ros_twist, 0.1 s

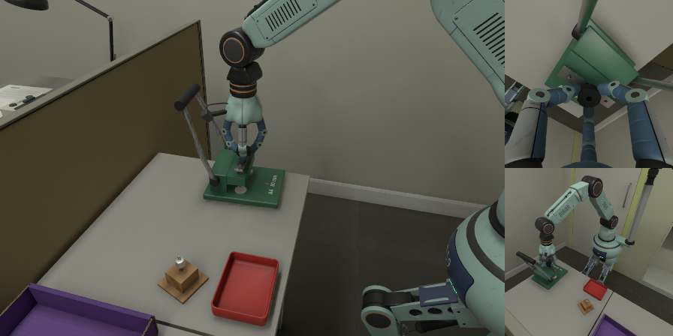R 527 -117 115, 0 0 -100, 22 -98 1, 28, tips 0 -22 145, 20 11 145, -19 10 145. Base. Camera 325 568 557, 21 -79 -57, -97 -26 0

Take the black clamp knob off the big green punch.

twist: {linear: {x: 0.000, y: 0.000, z: 0.000}, angular: {x: 0.00, y: 0.04, z: 2.14}}
gripper: {position: 0.013}
thumb: {thumb_x: 0.000, thumb_y: 0.000, thumb_z: 0.000}
index: {index_x: -0.005, index_y: -0.005, index_z: -0.010}
middle: {middle_x: 0.010, middle_y: -0.004, middle_z: -0.010}
cmd_vel: {linear: {x: 0.000, y: 0.000}, angular: {z: 0.00}}
